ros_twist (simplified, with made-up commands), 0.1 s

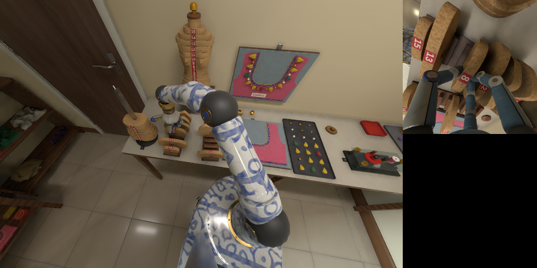R 380 474 97, 0 0 -100, 98 19 0, 12, tips 0 -22 146, 1 7 144, -10 8 142. Base. Camera 6 174 743, 50 18 -85, 33 -94 0

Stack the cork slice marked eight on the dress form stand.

twist: {linear: {x: 0.002, y: -0.004, z: 0.046}, angular: {x: 0.00, y: 0.00, z: 0.00}}
gripper: {position: 0.012}
thumb: {thumb_x: 0.000, thumb_y: 0.000, thumb_z: 0.000}
index: {index_x: 0.000, index_y: 0.000, index_z: 0.000}
middle: {middle_x: 0.000, middle_y: 0.000, middle_z: 0.000}
cmd_vel: {linear: {x: 0.000, y: 0.000}, angular: {z: 0.00}}
